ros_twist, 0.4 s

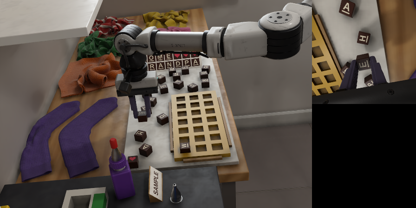R 796 287 73, 0 1 -100, 98 19 0, 25. Camera 485 1137 671, 25 -81 -54, -97 -22 -12

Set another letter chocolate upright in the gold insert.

twist: {linear: {x: -0.076, y: 0.030, z: 0.000}, angular: {x: 0.00, y: -0.01, z: 1.88}}
gripper: {position: 0.023}
